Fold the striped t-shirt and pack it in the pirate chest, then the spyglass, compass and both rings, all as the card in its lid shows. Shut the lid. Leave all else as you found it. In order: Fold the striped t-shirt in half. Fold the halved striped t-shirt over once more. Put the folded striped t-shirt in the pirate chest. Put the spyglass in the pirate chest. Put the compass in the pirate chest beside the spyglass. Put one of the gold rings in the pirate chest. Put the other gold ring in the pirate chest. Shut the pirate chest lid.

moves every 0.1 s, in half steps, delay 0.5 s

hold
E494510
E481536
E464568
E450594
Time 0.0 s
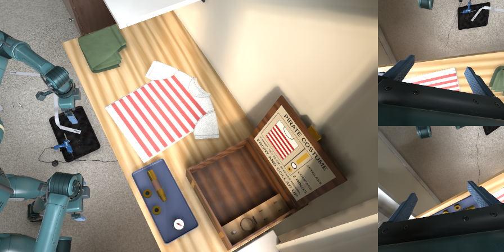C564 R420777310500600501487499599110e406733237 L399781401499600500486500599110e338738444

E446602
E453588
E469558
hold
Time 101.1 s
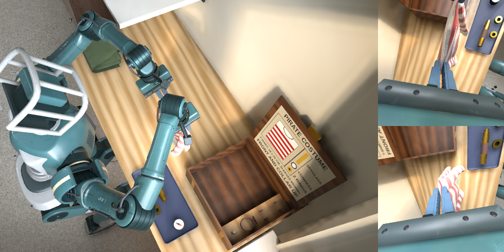C564 R508744365522597513417525450006e474711288 L491744392537592486417525450006e424718453

R500500500
hold
hold
hold
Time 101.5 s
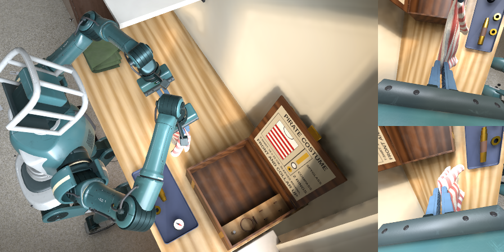C564 R507743364523597512415526454006e474711287 L491744393536592484415526454006e424719453

hold
L498498499
hold
hold
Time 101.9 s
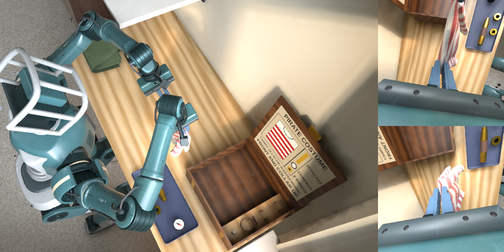C564 R507744364523597512415526454006e474711287 L492744393536592484415525454006e424719453

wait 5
B500499500
B500495500
B502490500
B504484500
B505479500
B506475500
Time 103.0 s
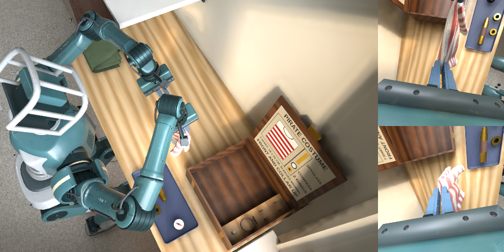C564 R507744364523597512415526454006e474711287 L491743393536592484415526454006e424719453

B507471501
B508467501
B508465500
B508464500
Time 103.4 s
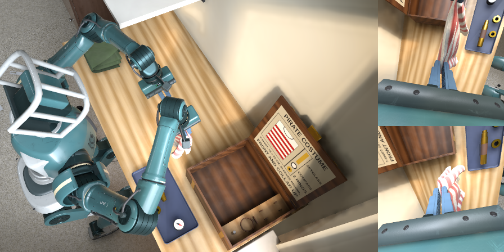C564 R509743361523597512415526454006e477711284 L494743390536592484415526454006e427719450

B509463501
B509463501
B508465500
B508467500
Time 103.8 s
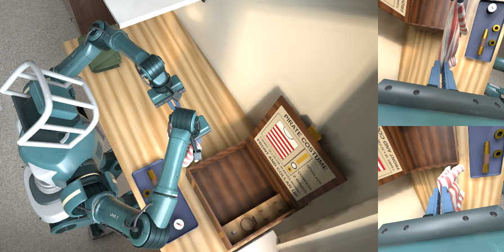C564 R518743352523597512415526454006e485711275 L502743381536592484415526453006e435719441

B507470500
B506473501
B505477500
B505482500
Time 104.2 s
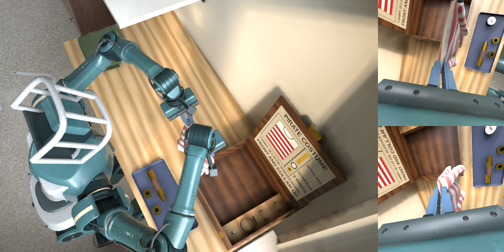C564 R529744340522597512415526453006e496711263 L513743369536592484415525453006e446719429

B503488500
B502493500
hold
hold
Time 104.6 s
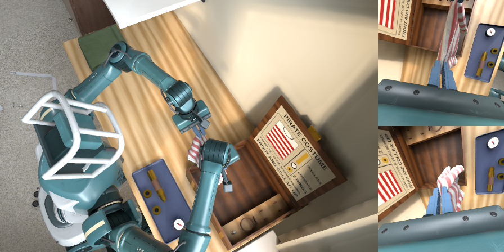C564 R538744330522597512415526453006e505711253 L522743359536592484415525453006e454719419

hold
hold
hold
hold
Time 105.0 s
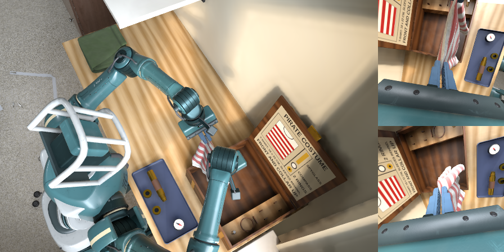C564 R542744326522597512415526453006e509711249 L526743354536592484415525453006e459719415

hold
hold
hold
hold
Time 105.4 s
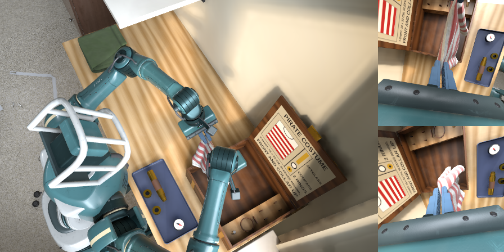C564 R542743326523597512415526453006e509711249 L526743354536592484415526453006e459719415

hold
hold
hold
hold
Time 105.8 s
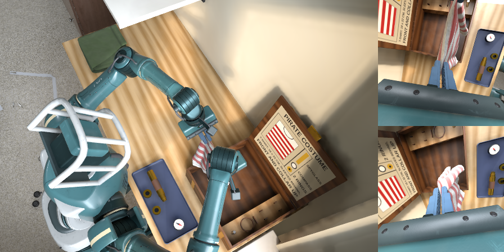C564 R542744326522597512415526453006e509711249 L526743354536592484415526453006e459719415

R511500501 L511500501
R522502501501500498500 L524502502501500498500
R538504502502500496500 L538504502502500496500
R547504500503502495500 L546506502502500496500
R551504502 L550506504502500496500
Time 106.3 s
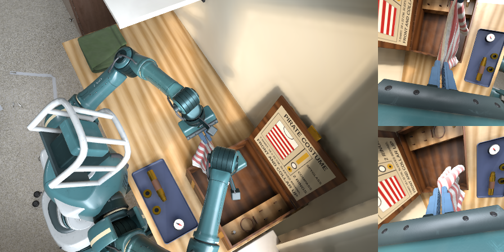C564 R542744326522597512415526453006e509711249 L526743354536592484415526453006e459719415

R550506504502500496500 L550508504503500495500
R549508506503500495500 L549508506503500495500
R548510503 L549510506503500495500
R548512503503500495500 L547510505
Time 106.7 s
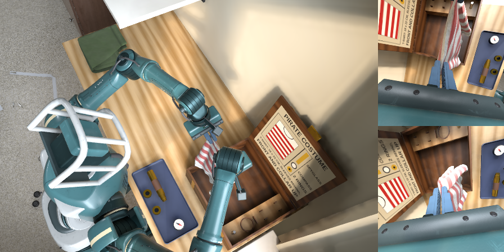C564 R548744326524596513416527454006e510712250 L532744354538591485416527454006e460720412

R547512505503500495500 L547512505502500496490
R547512505503502495500 L546512507505500496500
R546512507503502495500 L545512508505500496500
R546512507501500494500 L547512509503500495500
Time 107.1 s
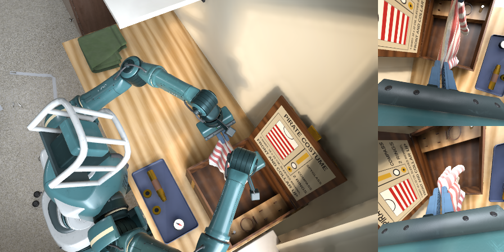C564 R558745327526595515416530454006e513713252 L543746356540591486417530454006e465722407

R547514509501500494500 L546514511503500495500
R547516514503500495500e511504522 L546518516503502495500
R545520517503500495500 L545520517504500493500
R544520519504502493500 L544522519504500493500
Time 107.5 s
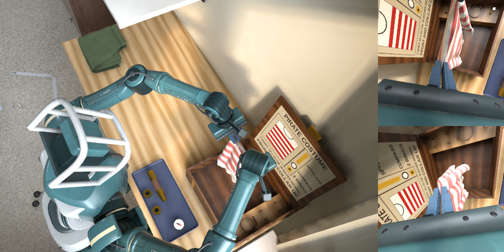C564 R568748328529594516417533455005e516715255 L553748357542590488417533455005e468724400

R542524518504502493500 L542522520503500495500
R541524517503500495500 L540524519503500495500
R536526517503500495500 L534528518503500495500
R531530514 L530532516
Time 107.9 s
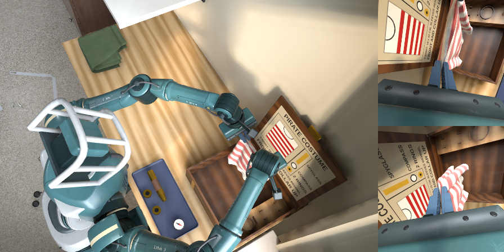C564 R578752331532593518418537455005e519717259 L563752360545589489418537456005e472728393

R526536511 L526534514
R522540510 L522540510503500499500
R519544508499500497500 L518542509
R512536507 L513536509
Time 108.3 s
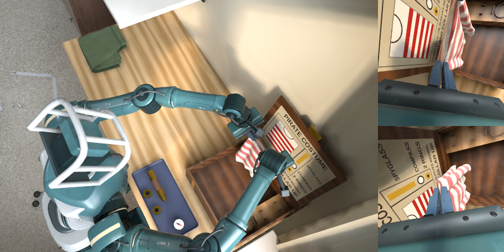C564 R587757335536591520420541456005e522719264 L571757364549587491420541456005e475732386

R509528505 L508526506
R504514502 L504514502
hold
hold
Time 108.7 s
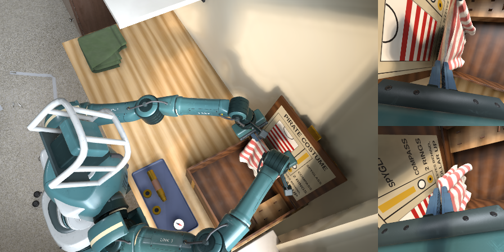C564 R592765338537591520420542457005e525723268 L577765366550586492420542457005e477738379

hold
hold
hold
L501500503
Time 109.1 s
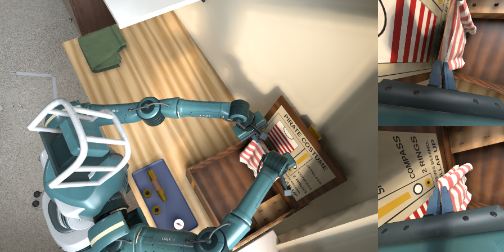C564 R594770339537591520421542457005e526725269 L578770367550586492420542457005e478741379

R502498501
L501500503
hold
L499500502500500500500
R500500500
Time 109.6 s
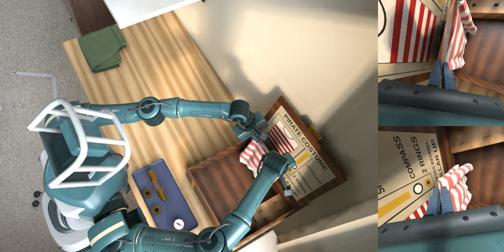C564 R594770339537591520421542456005e526725268 L578770367550586492420542457005e478741379

hold
hold
hold
hold
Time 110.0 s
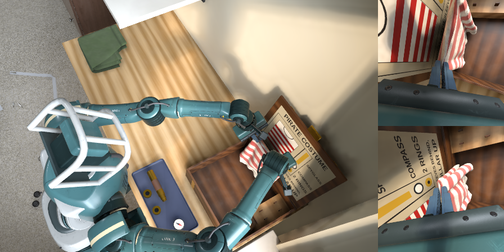C564 R594770339537591520421542457005e526725269 L578770368550586492420542457005e478741379

hold
R493504496 L497502496
R486508492 L489506492
R479514489 L479512489
R474518486 L471518487e489488571
R470522484 L470522484
R471522482 L470522484
